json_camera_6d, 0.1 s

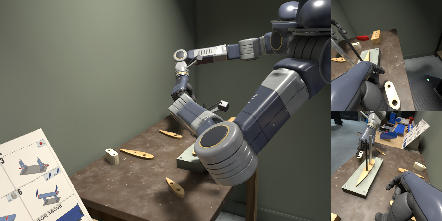R 107 -16 1286, 42 91 4, -55 28 -79, 38, tips 15 10 124, 15 83 126, 7 43 74, -10 40 66, -21 39 60. L 175 141 984, 42 89 19, -22 30 -93, 71, tips 15 11 123, 15 -105 124, 6 -43 74, -10 -40 66, -21 -39 59. Base. Camera 509, -6 -95 -30
{"right": {"position": [0.107, -0.016, 1.286], "rotation": [0.727, -0.310, -0.613, -0.545, 0.282, -0.789], "gripper": 0.038, "thumb": [0.015, 0.010, 0.124], "index": [0.015, 0.083, 0.126], "middle": [0.007, 0.043, 0.074], "ring": [-0.010, 0.040, 0.066], "little": [-0.021, 0.039, 0.060]}, "left": {"position": [0.175, 0.141, 0.984], "rotation": [0.882, -0.346, -0.320, -0.217, 0.305, -0.927], "gripper": 0.071, "thumb": [0.015, 0.011, 0.123], "index": [0.015, -0.105, 0.124], "middle": [0.006, -0.043, 0.074], "ring": [-0.010, -0.040, 0.066], "little": [-0.021, -0.039, 0.059]}, "base": [0.000, 0.000, 0.000]}

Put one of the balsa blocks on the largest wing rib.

{"right": {"position": [0.107, -0.016, 1.286], "rotation": [0.727, -0.310, -0.613, -0.545, 0.283, -0.789], "gripper": 0.038, "thumb": [0.015, 0.010, 0.124], "index": [0.015, 0.083, 0.126], "middle": [0.007, 0.043, 0.074], "ring": [-0.010, 0.040, 0.065], "little": [-0.021, 0.038, 0.059]}, "left": {"position": [0.175, 0.147, 0.986], "rotation": [0.882, -0.346, -0.320, -0.217, 0.305, -0.927], "gripper": 0.071, "thumb": [0.015, 0.011, 0.123], "index": [0.015, -0.105, 0.124], "middle": [0.006, -0.043, 0.074], "ring": [-0.010, -0.040, 0.066], "little": [-0.021, -0.039, 0.059]}, "base": [0.000, 0.000, 0.000]}
